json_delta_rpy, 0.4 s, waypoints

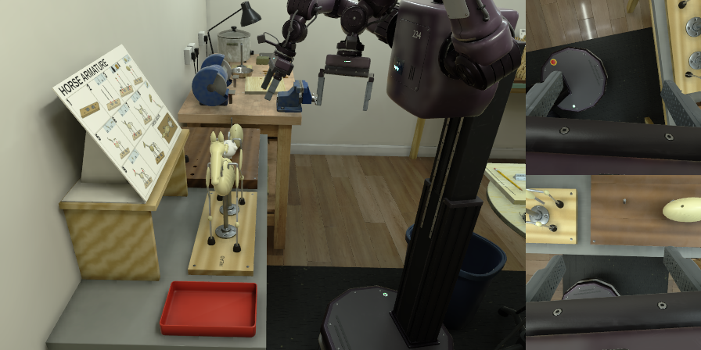R 465 -281 298, 41 -2 -91, -6 -100 0, 110. L 317 36 356, 14 28 -95, 90 -43 0, 110. Base. Camera 691 1007 705, -15 -86 -49, -99 16 2

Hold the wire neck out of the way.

{"right": {"position": {"x": -1.5, "y": -1.6, "z": 0.2}}, "left": {"position": {"x": -1.9, "y": -1.6, "z": 0.5}}, "base": {"forward": 12.7, "left": 9.1, "turn_left": -0.4}}
